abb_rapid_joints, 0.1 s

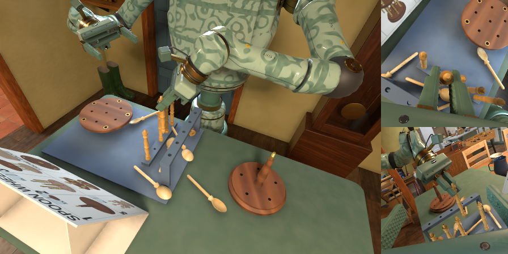R joints -9 43 12 126 -81 68 -70, 360 -202 309, 34 94 -7, 92 -35 -15, 110. L joints 67 30 -74 111 87 -75 -150, 432 -16 219, 21 -56 -80, -93 -37 2, 14. Torso joints 469. Camera 833 224 581, -68 -25 -69, -41 91 6
T_ROB_R: MoveAbsJ [-8.6,42.6,11.6,125.7,-80.8,67.7,-70.2], vmax, fine, tool0;
T_ROB_R: g_MoveTo 110.0;
T_ROB_L: MoveAbsJ [67.3,29.7,-74.3,111.1,86.9,-74.9,-149.7], vmax, fine, tool0;
T_ROB_L: g_MoveTo 14.1;
Set_torso [469.4];

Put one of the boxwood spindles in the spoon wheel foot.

T_ROB_R: MoveAbsJ [-8.6,42.6,11.6,125.7,-80.8,67.7,-70.1], vmax, fine, tool0;
T_ROB_L: MoveAbsJ [71.8,35.0,-74.0,118.4,89.4,-80.0,-135.5], vmax, fine, tool0;
T_ROB_L: g_MoveTo 0.4;
